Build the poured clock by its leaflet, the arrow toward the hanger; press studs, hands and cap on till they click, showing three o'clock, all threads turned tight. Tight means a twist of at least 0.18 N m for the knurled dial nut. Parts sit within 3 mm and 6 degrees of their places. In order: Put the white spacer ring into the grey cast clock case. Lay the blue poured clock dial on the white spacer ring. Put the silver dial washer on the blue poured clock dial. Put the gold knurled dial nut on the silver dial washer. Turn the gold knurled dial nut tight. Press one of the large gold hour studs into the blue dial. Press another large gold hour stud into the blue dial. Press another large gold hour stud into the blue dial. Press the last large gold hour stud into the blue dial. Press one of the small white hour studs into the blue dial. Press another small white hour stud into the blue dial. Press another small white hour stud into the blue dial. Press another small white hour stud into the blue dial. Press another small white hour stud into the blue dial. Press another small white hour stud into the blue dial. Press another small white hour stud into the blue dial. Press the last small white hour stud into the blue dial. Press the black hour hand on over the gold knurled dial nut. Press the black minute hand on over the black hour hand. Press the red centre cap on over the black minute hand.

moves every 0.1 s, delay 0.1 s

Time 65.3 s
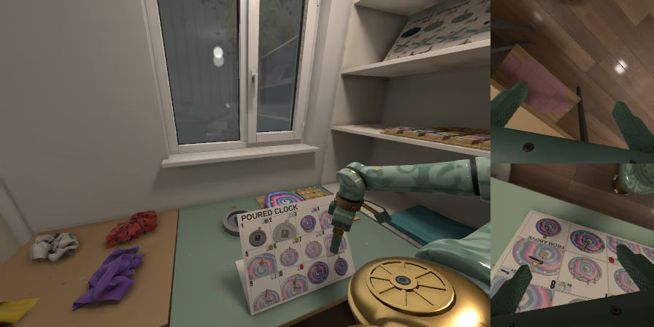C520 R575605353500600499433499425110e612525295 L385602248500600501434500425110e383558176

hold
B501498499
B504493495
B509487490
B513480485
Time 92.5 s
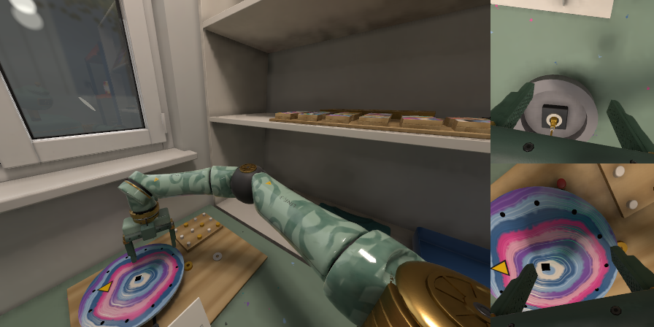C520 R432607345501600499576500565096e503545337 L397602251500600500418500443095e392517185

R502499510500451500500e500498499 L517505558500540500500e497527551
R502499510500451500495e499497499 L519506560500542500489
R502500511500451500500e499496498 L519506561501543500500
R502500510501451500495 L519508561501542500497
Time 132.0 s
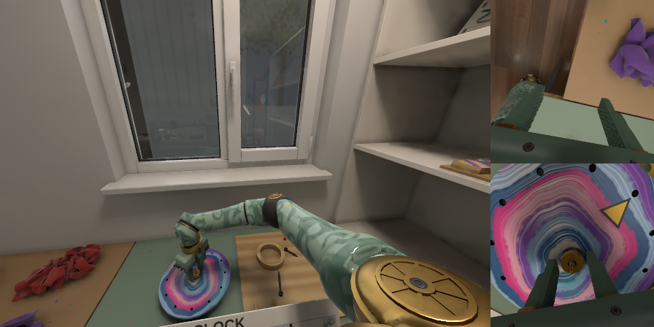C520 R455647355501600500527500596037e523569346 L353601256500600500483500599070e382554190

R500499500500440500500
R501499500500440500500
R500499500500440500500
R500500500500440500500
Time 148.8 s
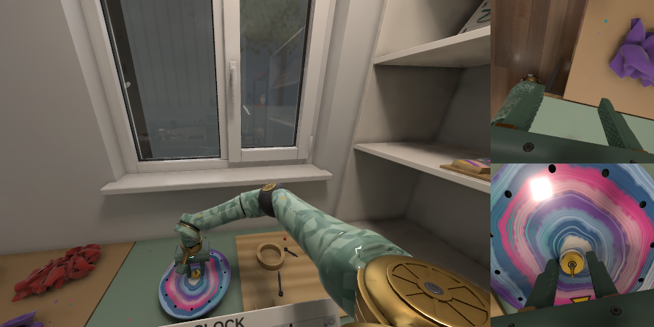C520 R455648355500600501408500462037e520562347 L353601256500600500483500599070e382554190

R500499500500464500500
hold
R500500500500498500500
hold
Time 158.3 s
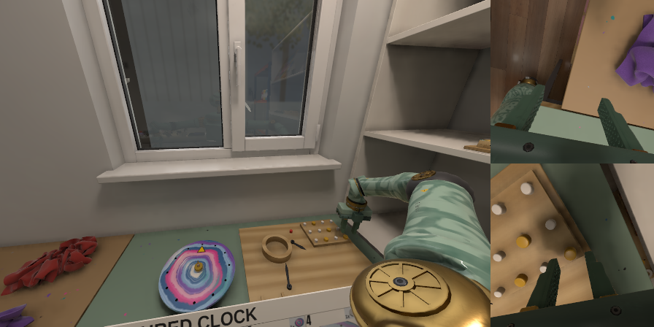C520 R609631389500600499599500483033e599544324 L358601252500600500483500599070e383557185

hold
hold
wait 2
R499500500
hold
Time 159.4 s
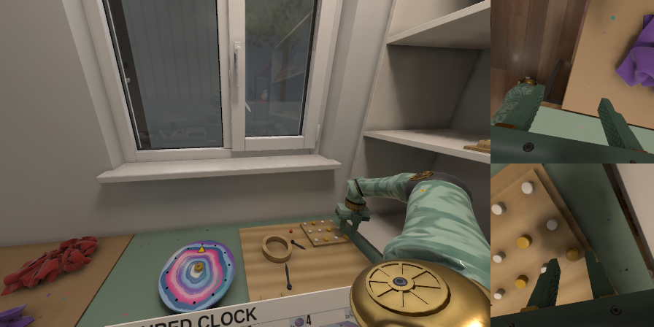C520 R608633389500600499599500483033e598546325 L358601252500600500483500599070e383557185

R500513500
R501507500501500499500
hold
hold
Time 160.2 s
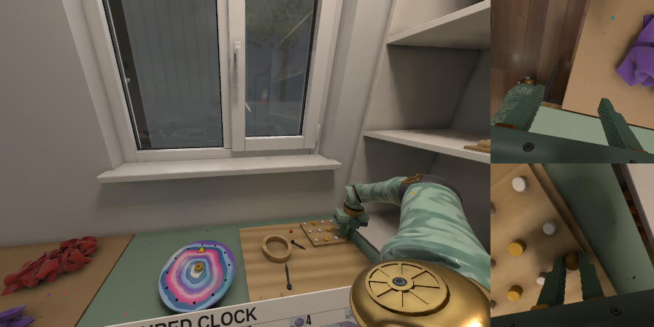C520 R608638389501600500599499483016e597547326 L358601252500600500483500599070e383557185

hold
R501499500500500500493
hold
R500500500
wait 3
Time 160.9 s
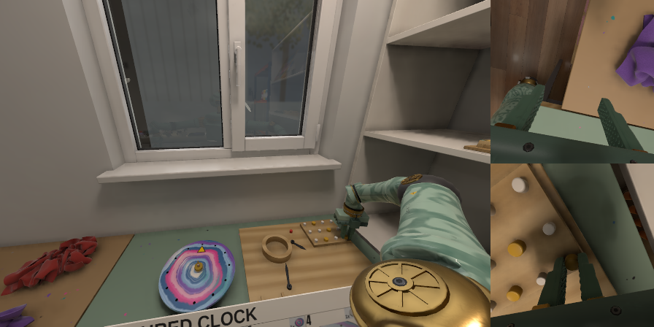C520 R608638389501600500599499483016e597547326 L358601252500600500483500599070e383557185

R500488499
R498477499
R487470496500500501500e512487486
R472471492
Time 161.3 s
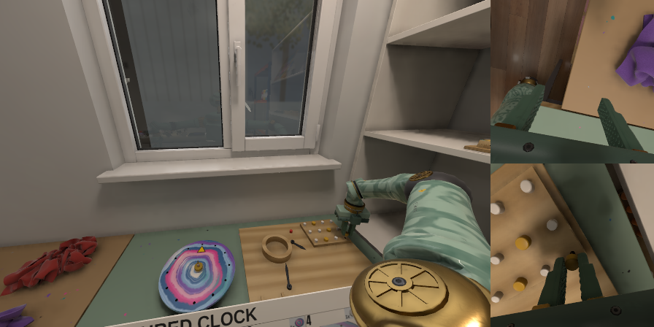C520 R607632388501600500599499483016e599544325 L358601252500600500483500599070e383557185

R457479488
R446488485
R441495483
R440499483
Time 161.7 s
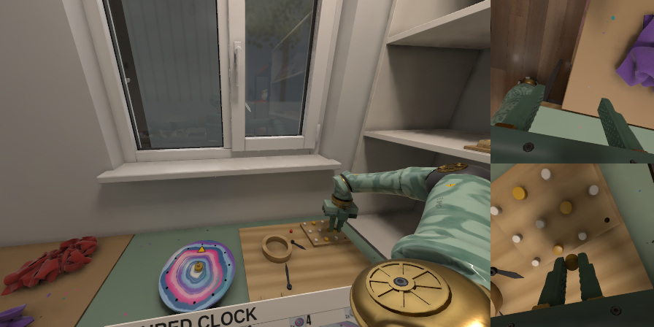C520 R585624382501600501599499483016e603537319 L358601252500600500483500599070e384557185

R440501482e496504506
R440501482499500501500e495508508
R440500483e492509511
R441500483e488511515
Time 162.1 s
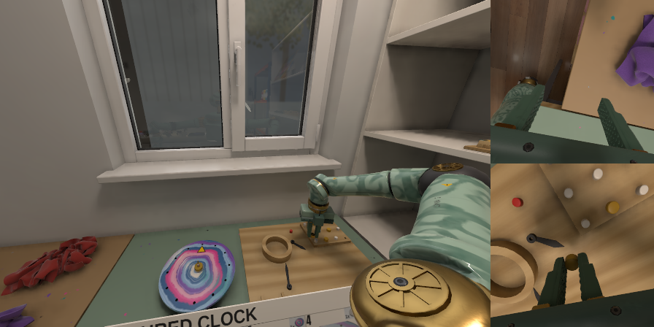C520 R563624376501600500599499483016e601539321 L358601252500600500483500599070e383557185

R441501482499500501500e486516517
R441500483
R441500483
R441501482
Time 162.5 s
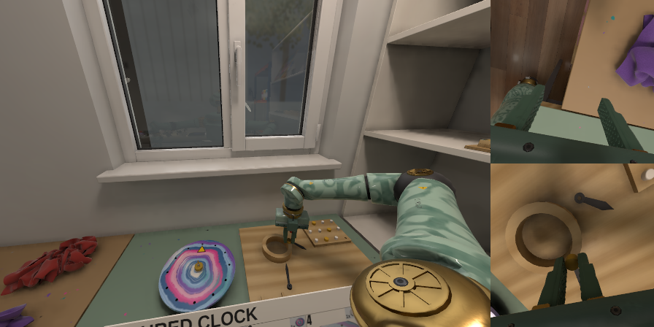C520 R535623368501600500598499483016e593547330 L358601252500600500483500599070e383557185

R441501483
R441500483
R441500483
R442501483e456522519
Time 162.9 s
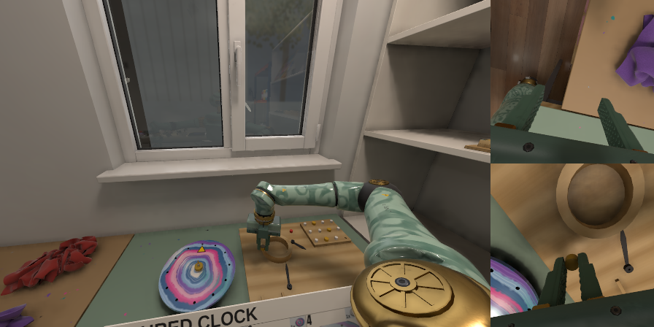C520 R513623362501600500598499483016e583556338 L358601252500600500483500599070e383557185

R445503483
R451505485
R463506489
R476505493500500501500
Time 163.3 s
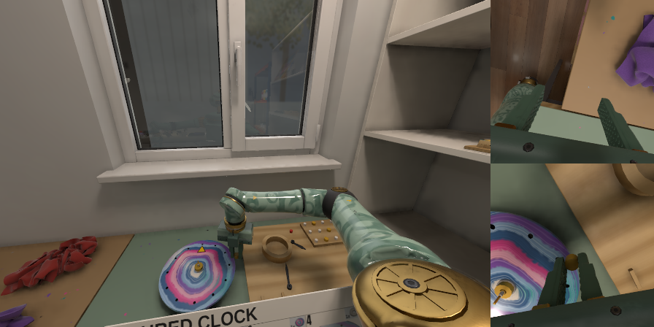C520 R490625355501600500598499483016e564565345 L358601252500600500483500599070e384557185

R489503496
R497501499
hold
hold
hold
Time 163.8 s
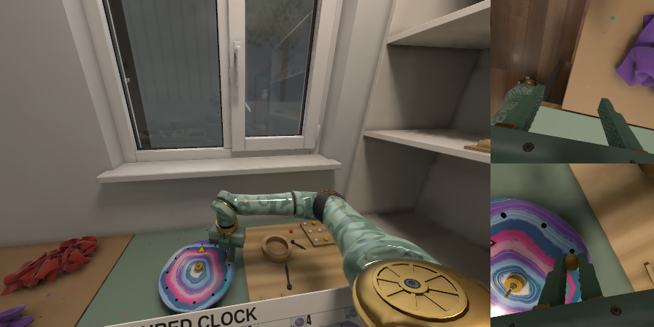C520 R486626354500600500598500483016e558567346 L358601252500600500483500599070e384557185

hold
R501499499
R502499499
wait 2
R500499500
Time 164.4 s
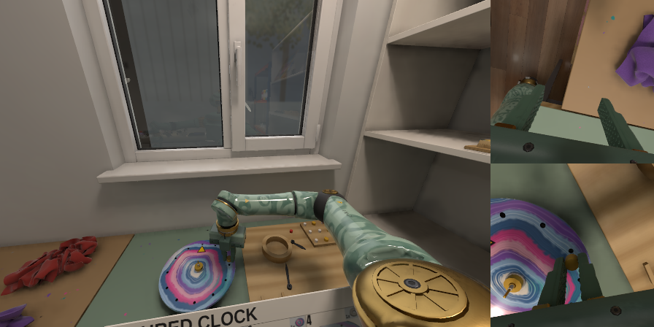C520 R486626354500600500598500483016e558567346 L358601252500600500483500599070e384557185

hold
R500502501
R500508501
R500511501
R500509501
R501507500
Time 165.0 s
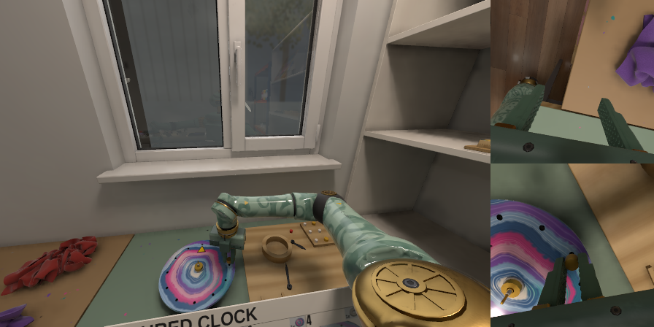C520 R486630355500600500598500483016e558569345 L358601252500600500483500599070e384557185

R501506500
R500504500
hold
hold
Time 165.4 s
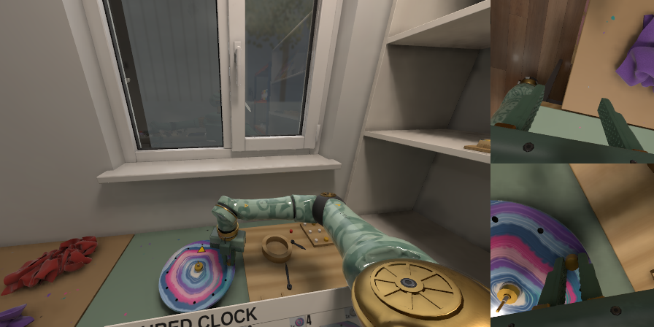C520 R486632355500600500598500483016e558569345 L358601252500600500483500599070e383557185

hold
hold
R501502500
R501506500
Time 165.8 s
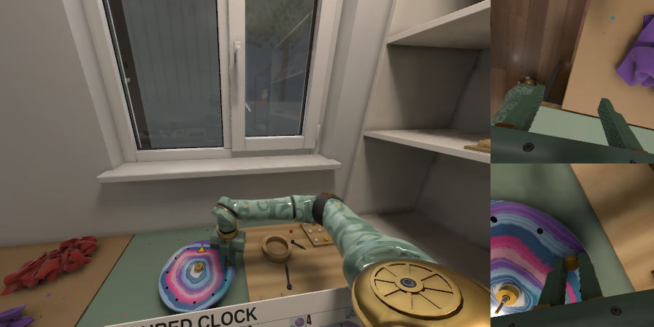C520 R486632355500600500598500483016e558570345 L358601252500600500483500599070e384557185

R501508500
R501510500
hold
R501508500
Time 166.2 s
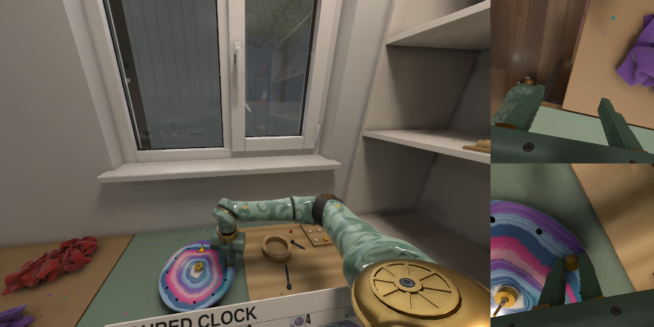C520 R486633355500600500598500483017e557570345 L358601252500600500483500599070e383557185

R501505500
R501502500
R501501500
hold
hold
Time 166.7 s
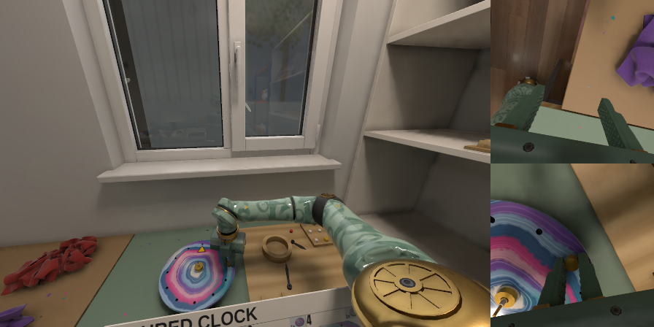C520 R486633355500600500598500483017e558570345 L358601252500600500483500599070e384557185

R501501500500500500513
hold
hold
hold
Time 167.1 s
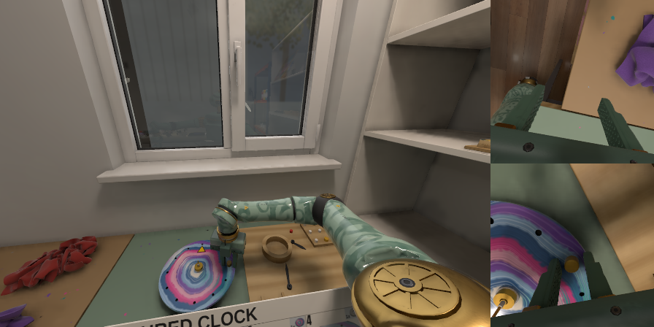C520 R486634355500600500599500483030e558570345 L358601252500600500483500599070e384557185

R500493499
R501482500
R510473504500501500500
R524468510500502500500
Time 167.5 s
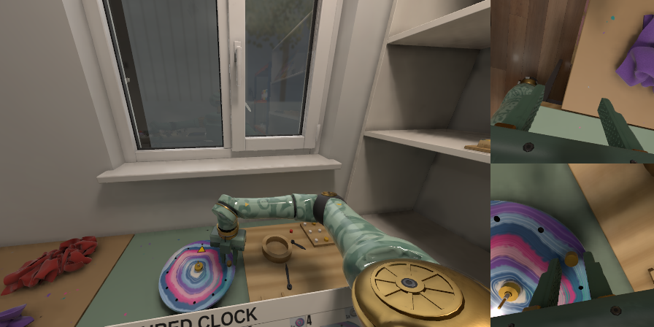C520 R488627355500600500598500482030e560567345 L358601252500600500483500599070e384557185

R538468515500503500500
R547470519499504500500
R551473521499505500500
R553473522500505499500
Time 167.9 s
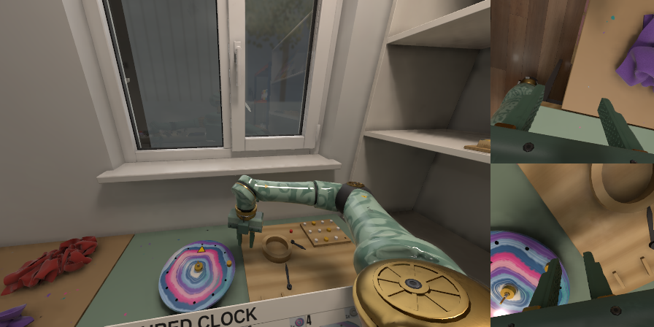C520 R506614363499600500597500477030e576557341 L358601252500600500483500599070e383557185

R553474521500505499500
R553475521500505499500
R554479522500505500500
R556485523500505500500
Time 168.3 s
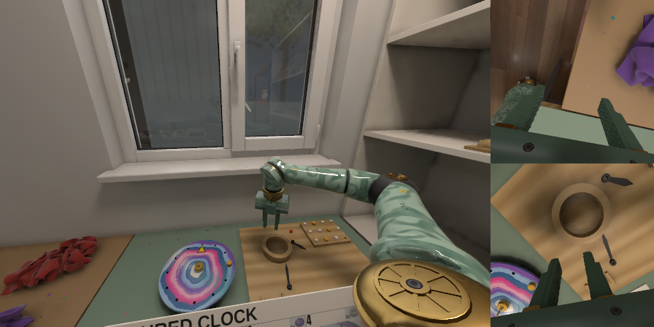C520 R529604372500600500595500470030e590548333 L358601252500600500483500599070e383557185

R558493523500505499500
R558501523500506499500
R557509523500506499500e513494487
R556516523501505500500e510499490
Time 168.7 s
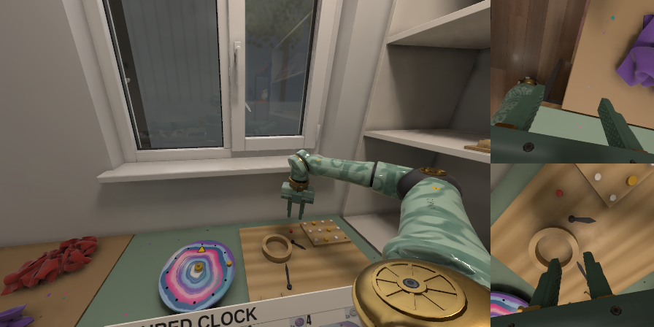C520 R553604382500600499592500462030e598543326 L358601252500600500483500599070e384557185

R555521522501505500503
R554524521501505499500
R553524521501505499500
R553525522501505499500
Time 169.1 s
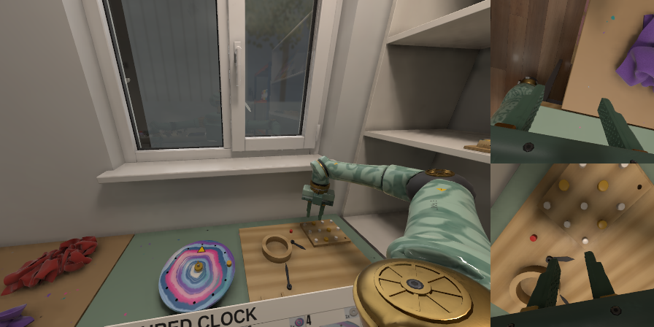C520 R576614392500600499589500455033e599544325 L358601252500600500483500599070e383557185

R549527520501504499500
R542532517500504499500
R530531513501503499500
R516527507
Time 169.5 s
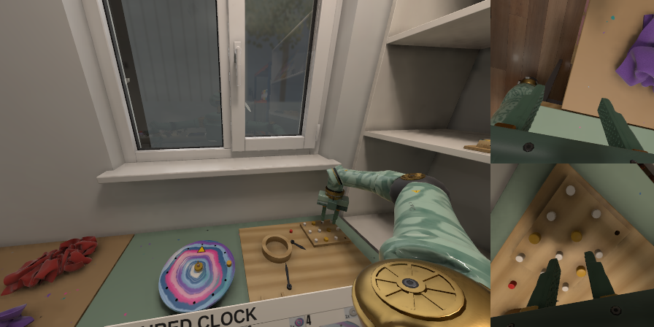C520 R593627399499600499587500450033e593549330 L358601252500600500483500599070e383557185

R506518502
R501508500
hold
hold
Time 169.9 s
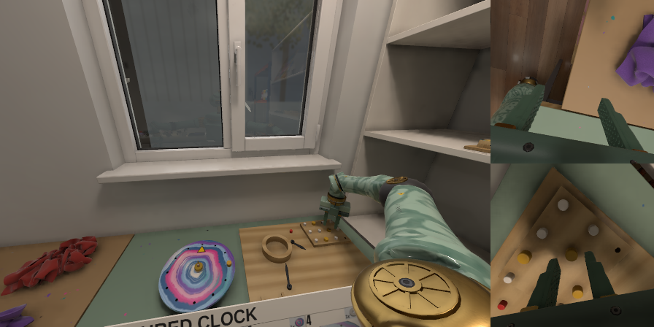C520 R595632399500600500587500450033e591551332 L358601252500600500483500599070e383557185

hold
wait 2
R499500500
hold
hold
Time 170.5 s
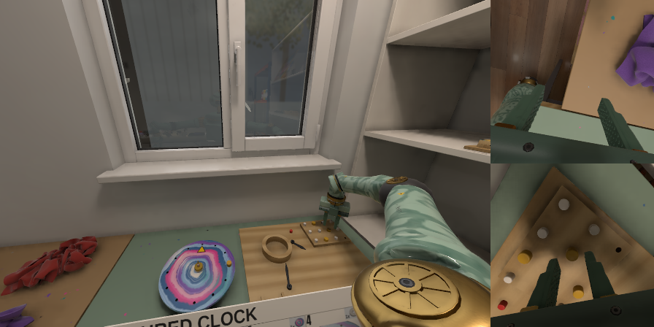C520 R595632400500600500587500450033e591551332 L358601252500600500483500599070e383557185

hold
R500506500
R500512500
R500514500
R501512500
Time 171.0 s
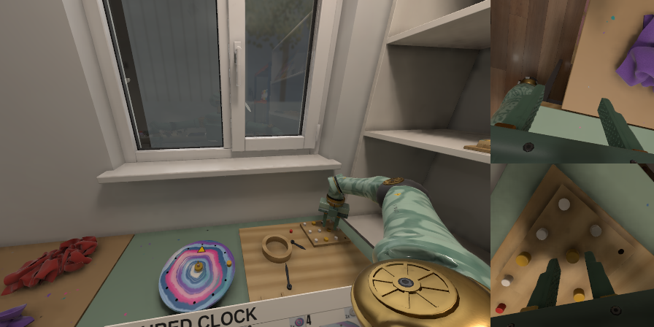C520 R595634400500600500587500450033e590552332 L358601252500600500483500599070e383557185

hold
R500501499
hold
R500500500500500500476
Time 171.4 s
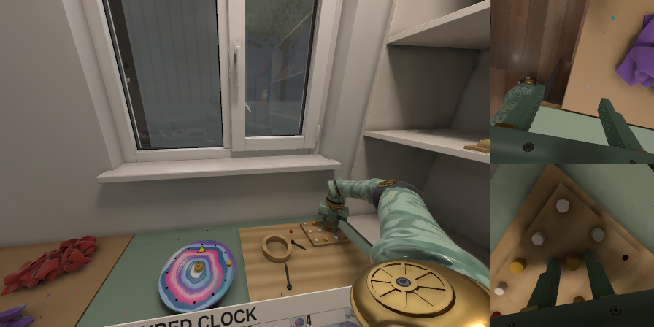C520 R595638399500600500587500450033e589554333 L358601252500600500483500599070e383557185

hold
hold
hold
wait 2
R500489499
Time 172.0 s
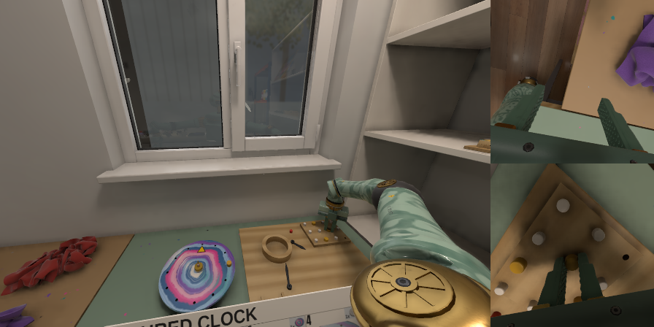C520 R595638400500600500587500450017e589554333 L358601252500600500483500599070e383557185

R498477499
R486470497
R472471495
R456479493
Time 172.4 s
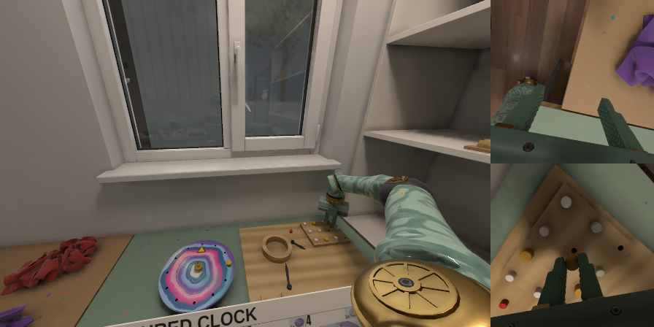C520 R591628399500600500587500450017e593549330 L358601252500600500483500599070e383557185

R445489491499500501500
R440496490
R439499489
R438500489
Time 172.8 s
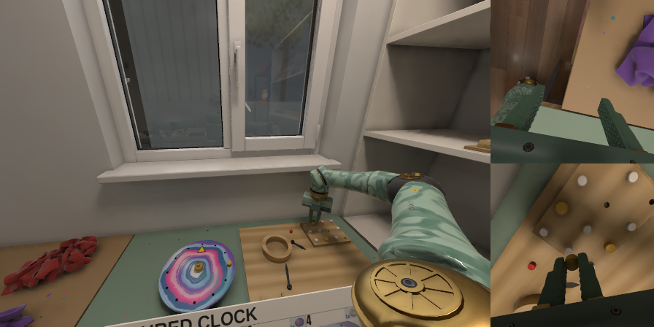C520 R571624396501600500587499450017e593548330 L358601252500600500483500599070e383557185

R439500490
R439501490
R439501490
R439500489
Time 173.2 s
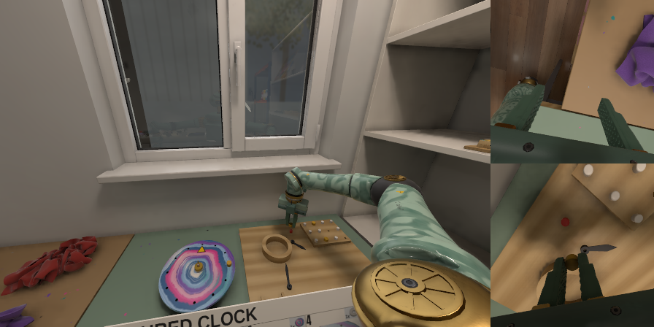C520 R545624392501600500587499450017e587552335 L358601252500600500483500599070e383557185

R440500489e471510516
R440500490
R439499490499500501500
R440500489
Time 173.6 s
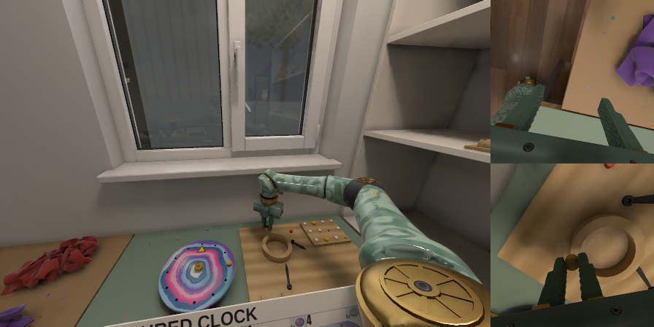C520 R519623387501600500587500450017e575557342 L358601252500600500483500599070e383557185

R440500490
R440500490
R440500489
R440500489
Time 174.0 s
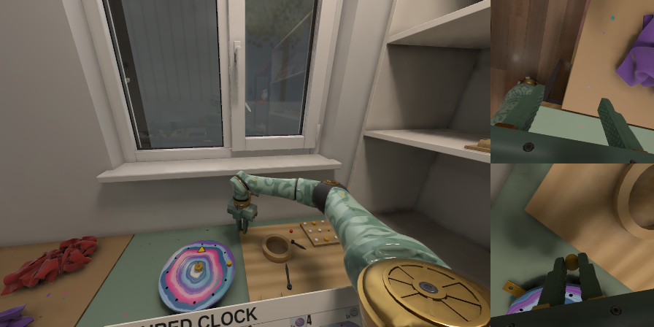C520 R490623382500600499587499450017e551562348 L358601252500600500483500599070e384557185

R441501490
R444503491
R450505491
R463505493
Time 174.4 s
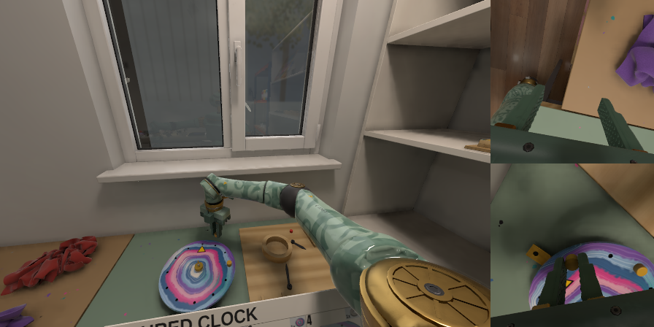C520 R468624379501600499587499450017e533564348 L358601252500600500483500599070e384557185

R476504496
R489503498
hold
R500500500
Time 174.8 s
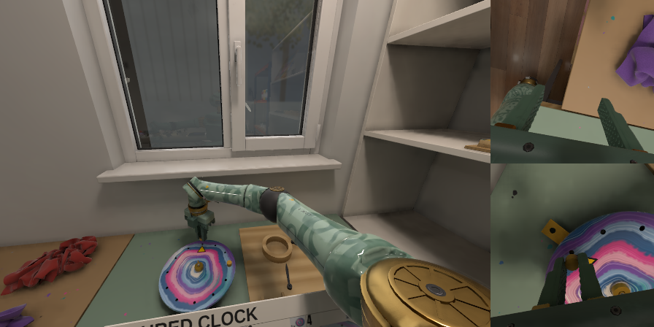C520 R456626377500600499587499450017e522565345 L358601252500600500483500599070e384557185

hold
hold
R501504500
R501508500
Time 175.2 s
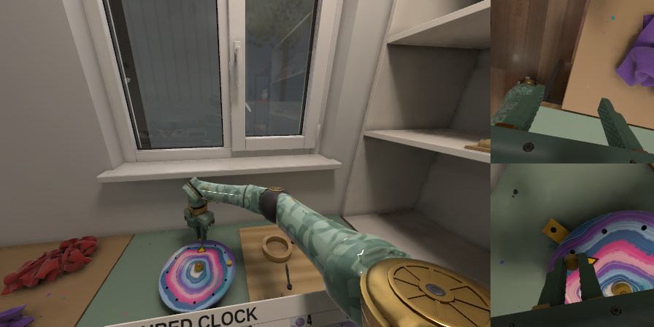C520 R456627377500600499587500450017e521565345 L358601252500600500483500599070e384557185

R500510500
R500508500
R501506500
R501505499
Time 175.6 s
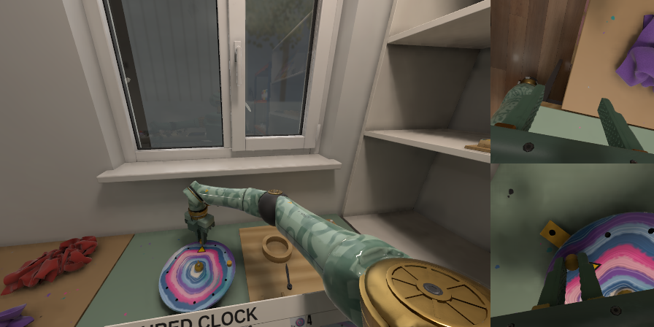C520 R456630377500600499587500450017e521567344 L358601252500600500483500599070e384557185

hold
hold
hold
hold
